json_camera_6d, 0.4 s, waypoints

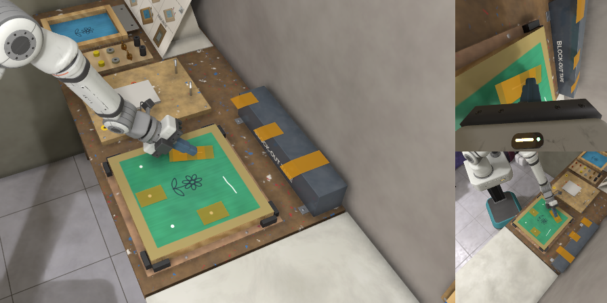R -96 -3 1280, 74 37 56, 66 -57 -49, 0. Base. Camera 990, 3 -68 -74
{"arm": {"position": [-0.096, -0.003, 1.280], "rotation": [-0.138, -0.733, 0.667, 0.656, -0.572, -0.493], "gripper": 0.000}, "base": [0.000, 0.000, 0.000]}

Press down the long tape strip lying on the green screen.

{"arm": {"position": [-0.069, -0.012, 1.277], "rotation": [-0.140, -0.732, 0.667, 0.661, -0.571, -0.488], "gripper": 0.000}, "base": [0.000, 0.000, 0.000]}
